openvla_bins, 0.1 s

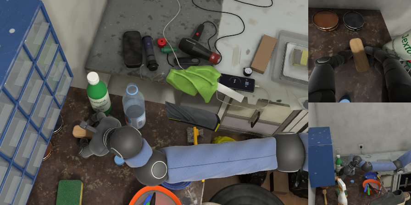R -197 93 1030, -50 -1 87, 46 -85 26, 35, tips 0 -32 177, 15 22 178, -15 29 177. Camera 992, 0 -45 -90

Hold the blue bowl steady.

129 127 124 128 127 126 32 128 128 128 128 128 128 128 128 128
